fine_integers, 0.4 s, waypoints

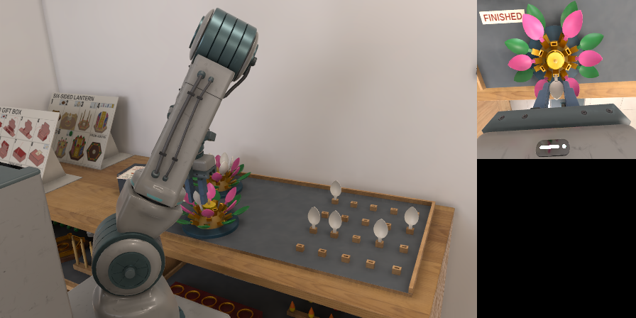R 429 131 111, 7 -1 -100, 7 -100 1, 27. Base. Camera -364 -496 568, 80 50 -33, 51 -86 -5
42880,13069,11053,31257,1034,1106,2657,0,0,0

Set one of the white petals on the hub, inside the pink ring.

43325,13029,9860,31252,1020,1119,2332,-2,0,-2
